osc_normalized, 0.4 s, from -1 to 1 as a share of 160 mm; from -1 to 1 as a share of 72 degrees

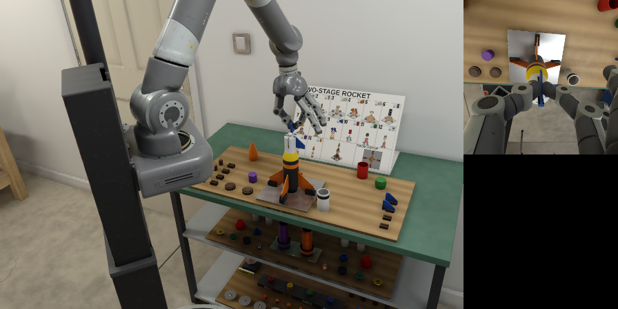R 517 178 281, 5 -5 -100, 67 -74 7, 0, tips 0 -11 175, 30 95 176, 0 9 177, -30 98 175. Base. Camera -65 -970 912, 26 83 -50, 94 -34 -9

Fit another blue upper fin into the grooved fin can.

[-0.004, 0.005, -0.035, 0.002, 0.002, 0.003, 1.00, 0.000, 0.000, 0.000, 0.000, 0.000, 0.000, 0.000, 0.000, 0.000, 0.000, 0.000, 0.000, 0.000, 0.000, 0.000]
